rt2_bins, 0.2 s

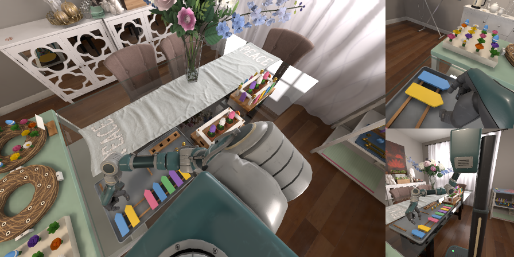R 336 182 56, -43 1 -90, 2 100 0, 23, tips 15 20 124, 15 73 126, 6 44 74, -10 41 66, -21 39 59. Base. Head -46 60. Camera 106 -54 754, 34 -35 -87, -72 -69 0

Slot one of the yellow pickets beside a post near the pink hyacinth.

0 125 130 129 128 127 128 194 128 128 128 128 128 128 128 128 128 128 128 128 128 128 128 106 145 116 128 128
